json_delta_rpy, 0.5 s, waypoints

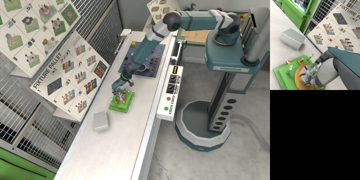R 682 314 86, -4 13 -99, 97 25 0, 22, tips 15 21 124, 15 73 126, 6 44 74. Base. Camera 295 967 1077, 23 -56 -79, -97 -22 -12

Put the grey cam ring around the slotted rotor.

{"arm": {"position": {"x": -0.7, "y": -0.2, "z": 63.2}, "rotation": {"roll": -0.1, "pitch": 0.0, "yaw": -0.1}, "thumb": {"thumb_x": 0.6, "thumb_y": 0.0, "thumb_z": 0.0}, "index": {"index_x": 0.0, "index_y": -0.3, "index_z": 0.0}, "middle": {"middle_x": 0.1, "middle_y": 0.0, "middle_z": 0.5}}}
